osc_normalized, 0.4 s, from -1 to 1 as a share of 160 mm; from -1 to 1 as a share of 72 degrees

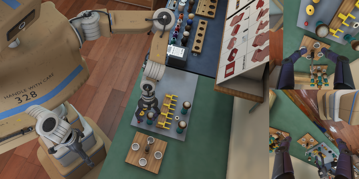R 325 2 273, 6 21 -98, -97 25 0, 126, tips 0 -74 146, 0 74 147. L 358 323 138, 22 -15 -96, 56 83 0, 40, tips 0 28 146, 0 -28 147. Base. Camera 661 -63 1151, -39 38 -84, 66 75 2

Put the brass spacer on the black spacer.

[0.000, -0.001, 0.000, 0.000, 0.000, 0.000, -1.00, 0.000, 0.000, 0.000, 0.000, 0.000, 0.000, -0.438, 0.376, -0.074, 0.007, 0.008, 0.062, 0.36, 0.000, 0.000, 0.000, 0.000, 0.000, 0.000, 0.000, 0.000, 0.000]
